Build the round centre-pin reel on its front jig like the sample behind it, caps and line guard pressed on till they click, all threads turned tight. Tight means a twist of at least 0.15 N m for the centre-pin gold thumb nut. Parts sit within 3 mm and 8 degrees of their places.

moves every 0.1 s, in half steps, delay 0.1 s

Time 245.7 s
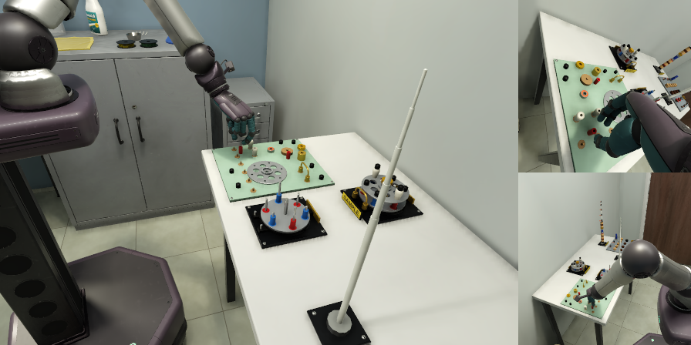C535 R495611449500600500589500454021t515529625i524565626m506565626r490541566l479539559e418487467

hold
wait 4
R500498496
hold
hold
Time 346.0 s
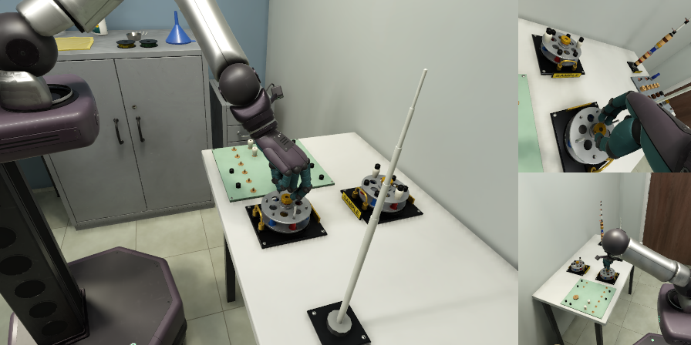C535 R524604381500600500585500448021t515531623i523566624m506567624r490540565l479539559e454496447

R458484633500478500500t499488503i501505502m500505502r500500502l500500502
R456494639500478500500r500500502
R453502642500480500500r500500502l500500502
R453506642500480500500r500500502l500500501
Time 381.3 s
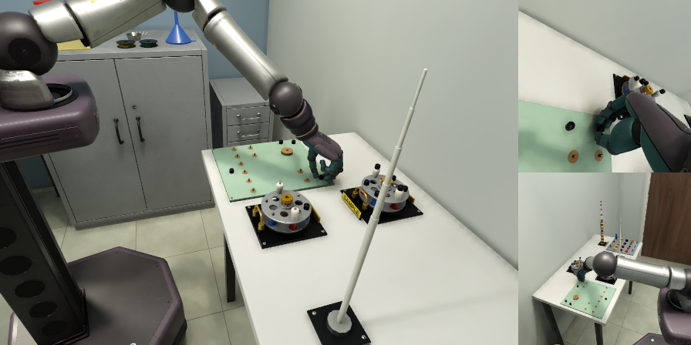C535 R551620420500600500600500491011t515534624i524559626m506560625r490540566l479539559e460519456

Rt500504500i500493499m500495500
Rt500502499i500497499m500499499
Rt500507497i499497498m500498498r500500499l500500499
R498498500r500500497l500500497
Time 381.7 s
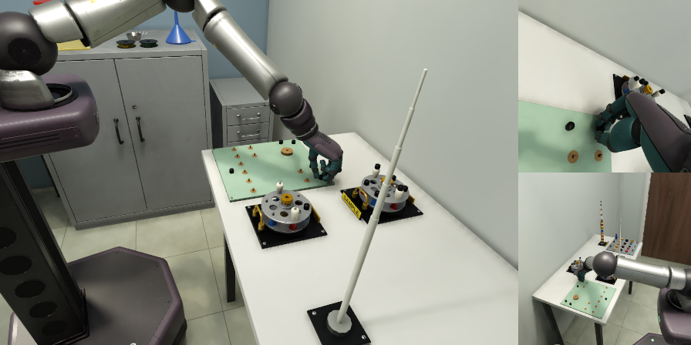C535 R551620420500600500600500491006t515535625i524555626m506557626r490540566l479539559e460519456

R498480498t501507498i499497499m500497499
R497458494500502500500r500500497l501500497
R486430479500508500500
R471412461500512500500i499496499r500501498l501501498
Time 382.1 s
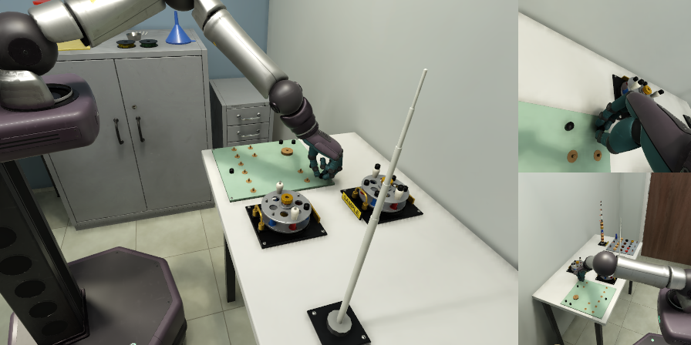C535 R551618420500600500600500491005t515536624i524555626m506557625r490540563l479539557e460518456

R453410436500518500500t500505499r500501498e470434499
R439420414500520500500i499497499l500501499e472436494
R429440399500522500500r500501499e479444486
R423454391500522500500e486450479
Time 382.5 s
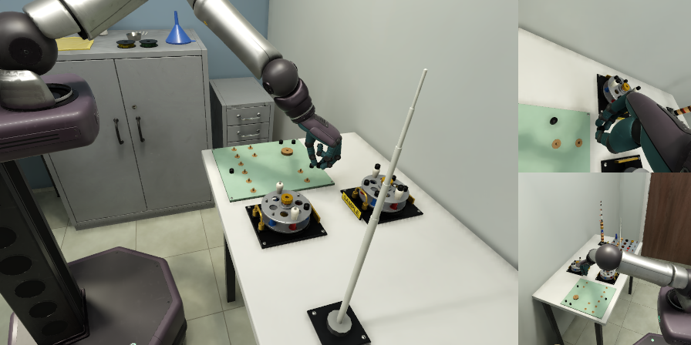C535 R546605412500600500599500483005t515536624i524555626m506557625r490541560l479540555e455508455

R420468386500524500500e492458475
R418480384500524500500e500468472
R416492382500524500500e509478471
R416502384500524500500e515490471
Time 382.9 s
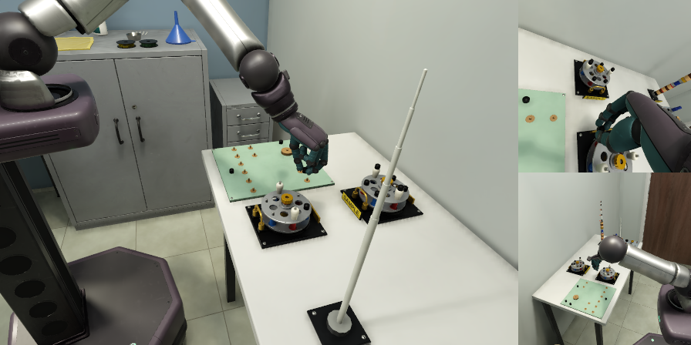C535 R534599395500600500596500471005t515536624i524555626m506557625r490541560l479540554e453500452

R419514388500524500500e523504472
R425526395500524500500e530518475
R443538421500520502500e532530481
R462544448500514502500
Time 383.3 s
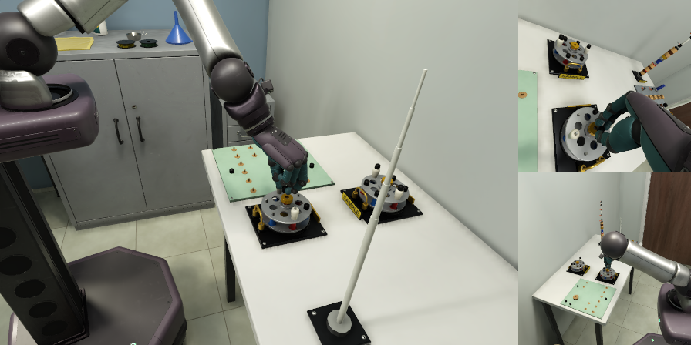C535 R521601378500600500591500459005t515536624i524555626m506557625r490541560l479540554e456500448

R482536476500508500500
R491520491500504500500
hold
hold
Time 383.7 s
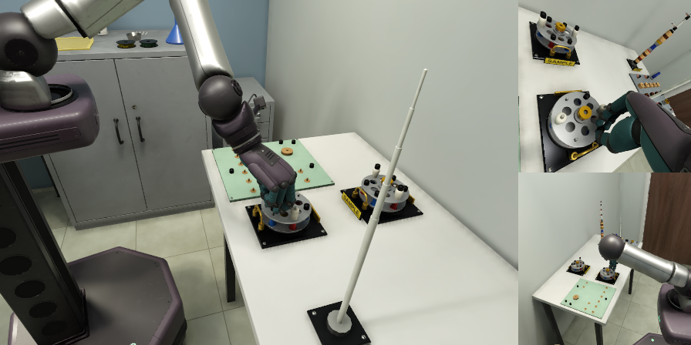C535 R517606372500600500589500454005t515536624i524555626m506557625r490541560l479540554e460504446

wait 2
R500500500
R502504500
R502508500
R500510500
R498512500t502506499r500500501
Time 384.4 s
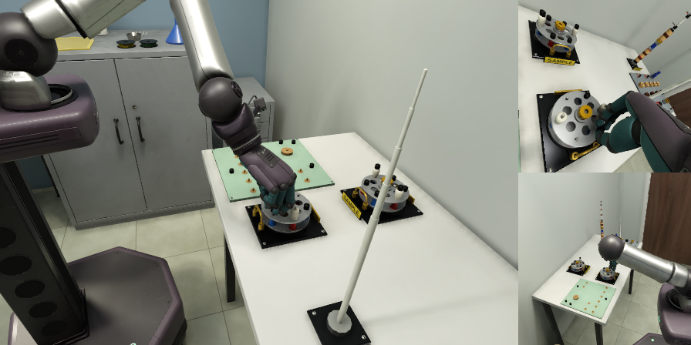C535 R517607372500600500588500453005t515536624i524555626m506557625r490541560l479540554e460505446

R498512500
R498510500
hold
hold
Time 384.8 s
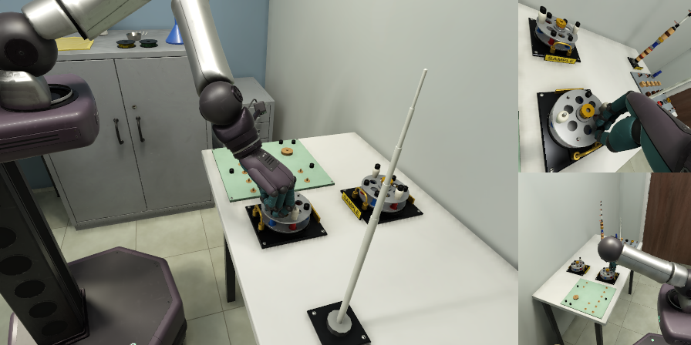C535 R517609372500600500588500453005t516536625i524555626m506557625r490541561l479540554e461507447

hold
Rt500504498i500498499m500498499
Rt500501500i500499500m500499500
Rt500499500i500501500m500501500
